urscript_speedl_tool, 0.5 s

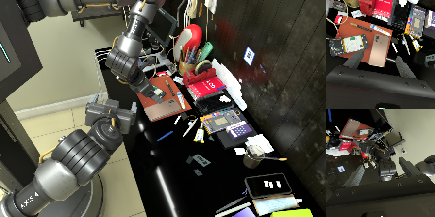R -119 548 500, -1 39 92, -98 -21 8, 100. L -9 747 742, 50 83 26, 45 0 -89, 90. Camera 879, 3 75 66, 100 -4 0

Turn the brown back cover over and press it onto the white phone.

halt
